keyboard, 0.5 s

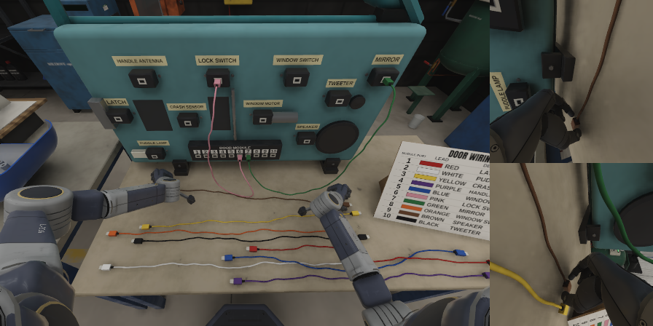R 391 693 405, 70 71 -7, 11 0 99, 14, tips 15 26 124, 15 67 126, 6 43 74, -10 41 66, -21 39 59. L -372 694 484, -71 70 5, -7 0 -100, 14, tips 15 -26 124, 15 -67 126, 6 -43 74, -10 -40 66, -22 -39 59. Base. Head 0 48. Camera 710, 0 75 67, 100 0 0

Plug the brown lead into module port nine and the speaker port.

R> f2 x9 thumb 0 4 -1 index 1 -8 0 L> f2 x9 thumb 0 -6 0 index 0 8 0
